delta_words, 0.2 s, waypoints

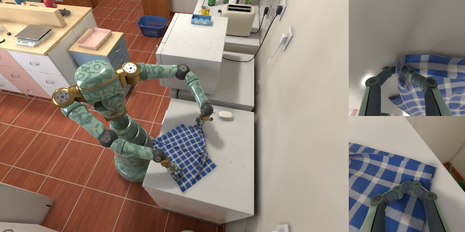R 9 916 239, 65 61 -45, -54 -4 -84, 0, tips 0 -1 92, 0 1 96. L 117 925 542, -18 98 -1, 7 0 -100, 0, tips 0 -3 93, 0 -12 95. Camera 1784, -3 83 56, 100 3 0

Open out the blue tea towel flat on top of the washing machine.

R left 2 up 4 tipright 1 open 23t500478504i500519500 L down 1 tipaway 0t500474469i500540453
